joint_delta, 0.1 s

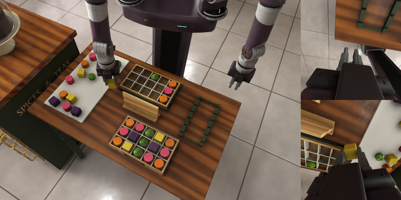R joints 1 39 23 109 -1 9 -17, 396 -198 101, 0 0 -100, 28 -96 0, 36. L joints 36 17 51 104 1 8 -51, 292 354 113, 1 0 -100, -26 -97 0, 16. Torso joints 777. Base. Camera 952 122 939, -51 -12 -85, -24 97 0

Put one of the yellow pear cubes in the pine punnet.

R437483515529491473477497 L500500500500503500497500 B500500500
